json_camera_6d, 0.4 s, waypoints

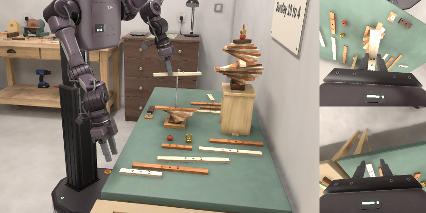R -174 173 1176, 23 93 28, 25 -33 91, 44. L 44 -159 1498, 23 90 38, -18 -34 92, 23. Base. Camera 627, 2 -94 -34
{"right": {"position": [-0.174, 0.173, 1.176], "rotation": [-0.940, 0.136, 0.313, 0.254, -0.330, 0.909], "gripper": 0.044}, "left": {"position": [0.044, -0.159, 1.498], "rotation": [-0.957, 0.281, -0.077, -0.175, -0.342, 0.923], "gripper": 0.023}, "base": [0.000, 0.000, 0.000]}

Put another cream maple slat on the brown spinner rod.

{"right": {"position": [-0.174, 0.173, 1.176], "rotation": [-0.940, 0.136, 0.312, 0.254, -0.329, 0.909], "gripper": 0.044}, "left": {"position": [0.042, -0.059, 1.534], "rotation": [-0.957, 0.280, -0.076, -0.175, -0.345, 0.922], "gripper": 0.000}, "base": [0.000, 0.000, 0.000]}
